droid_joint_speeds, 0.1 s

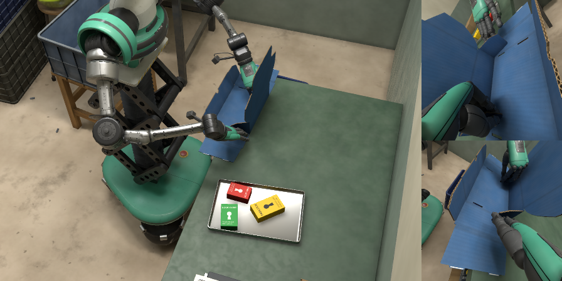R joints 35 54 -41 101 79 -70 -44, 441 -214 870, -4 -13 -99, 28 95 -14, 26, tips 55 104 74, 21 138 102, 4 152 103, -18 145 97, -40 121 88. L joints 27 40 -45 116 31 -61 -7, 456 81 875, 27 15 -95, -57 82 -3, 0, tips 15 -37 124, 22 -49 125, 2 -48 124, -12 -48 121, -26 -47 109. Torso joints 310. Base. Camera 921 -1359 2409, -27 58 -77, 92 39 -3

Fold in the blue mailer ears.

[0.02, -0.13, -0.20, 0.44, -0.82, 0.01, 0.92, 0.70, 0.000, 0.000, 0.000, 0.010, -0.005, 0.005, -0.002, -0.013, 0.015, 0.000, 0.000, 0.000, 0.000, 0.000, 0.000, 0.00, 0.00, 0.00, 0.01, -0.01, 0.00, 0.01, 1.00, 0.000, 0.000, 0.000, 0.000, 0.000, 0.000, 0.000, 0.000, 0.000, 0.000, 0.000, 0.000, 0.000, 0.000, 0.000, 0.000, 0.000, 0.000, 0.00]
